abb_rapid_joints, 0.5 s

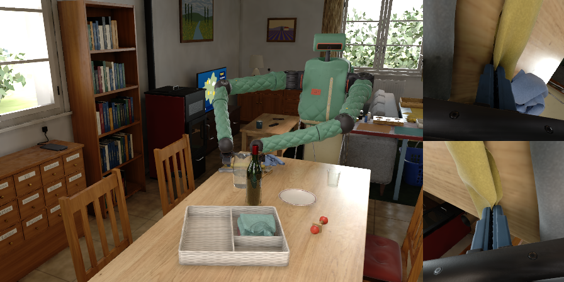R joints 90 44 -123 77 108 -95 -77, 754 -449 23, -59 -15 -79, 76 20 -61, 2. L joints 74 -2 -97 61 115 -85 -16, 709 -276 22, -59 -15 -79, -76 -20 61, 3. Torso joints 696. Base. Camera 2655 320 811, -87 -40 -30, -42 91 0
T_ROB_R: MoveAbsJ [90.2,44.3,-122.8,77.1,107.6,-94.5,-76.5], vmax, fine, tool0;
T_ROB_R: g_MoveTo 2.4;
T_ROB_L: MoveAbsJ [73.6,-2.2,-97.0,60.6,115.4,-85.1,-16.4], vmax, fine, tool0;
T_ROB_L: g_MoveTo 2.8;
Set_torso [695.7];
Set_base [0.0,0.0,0.0];

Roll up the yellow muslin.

T_ROB_R: MoveAbsJ [90.7,45.3,-122.5,78.6,106.9,-93.4,-75.8], vmax, fine, tool0;
T_ROB_R: g_MoveTo 18.7;
T_ROB_L: MoveAbsJ [74.3,-1.8,-97.4,62.4,114.3,-84.0,-15.0], vmax, fine, tool0;
T_ROB_L: g_MoveTo 20.1;
Set_base [-0.1,0.0,0.0];
